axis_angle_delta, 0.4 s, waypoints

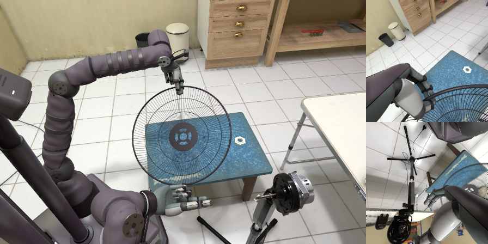R 207 -399 801, 70 -72 0, 36 35 -86, 76, tips 15 -4 140, 24 88 141, 7 88 140, -9 32 70, -22 32 62. L 592 -11 775, -16 -37 -92, -81 -48 33, 0, tips 16 -28 138, 22 -38 139, 6 -39 138, -9 -37 58, -23 -35 52. Camera -80 -558 1406, 57 45 -69, 61 -79 -2

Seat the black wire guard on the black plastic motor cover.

right position: 0.0 0.0 0.0; rotation: -0.48 -0.74 0.47 0.1; gripper: 7.7; thumb: 0.0 0.0 0.0; index: 0.0 0.0 0.0; middle: 0.0 0.0 0.0; ring: 0.0 0.0 0.0; little: 0.0 0.0 -0.1
left position: -8.2 -10.9 8.1; rotation: 0.33 -0.61 -0.72 28.1; thumb: 0.2 -2.9 -1.1; index: -0.5 1.4 -0.9; middle: -0.2 1.5 -1.0; ring: 0.0 0.1 0.0; little: 0.0 0.1 0.1
